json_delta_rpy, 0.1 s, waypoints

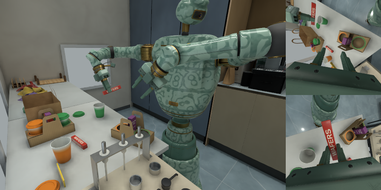R 353 -328 206, -7 41 -91, 32 87 37, 21. L 421 -50 273, 5 -67 -74, -5 74 -67, 50. Base. Camera 904 313 456, -77 -55 -32, -58 81 1

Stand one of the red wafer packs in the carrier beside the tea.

{"right": {"position": {"x": 37.3, "y": 96.9, "z": -1.9}, "rotation": {"roll": 4.5, "pitch": 17.6, "yaw": -26.5}, "grip": 0.17}, "left": {"position": {"x": 0.8, "y": 0.8, "z": -0.4}, "rotation": {"roll": 0.2, "pitch": -0.3, "yaw": -0.4}, "grip": 0.46}, "base": {"forward": 0.1, "left": 0.6, "turn_left": 0.0}}
